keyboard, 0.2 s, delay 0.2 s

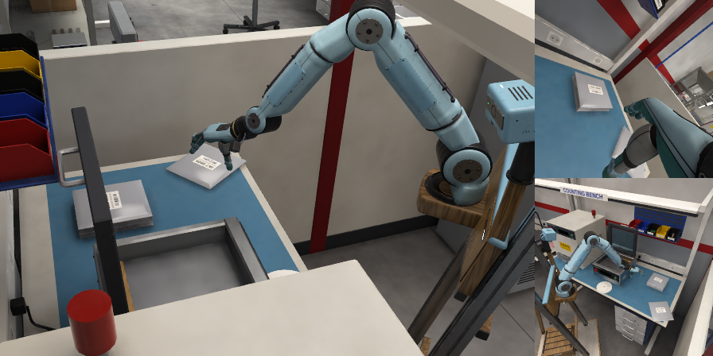R -113 907 1365, -16 96 21, -90 -23 36, 96, tips 15 -12 123, 21 106 124, 4 106 125, -13 107 122, -28 104 102. Camera 2016, 3 58 81, 100 -5 0

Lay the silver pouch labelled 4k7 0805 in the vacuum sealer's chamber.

> a21 f25 w36 k3 l1
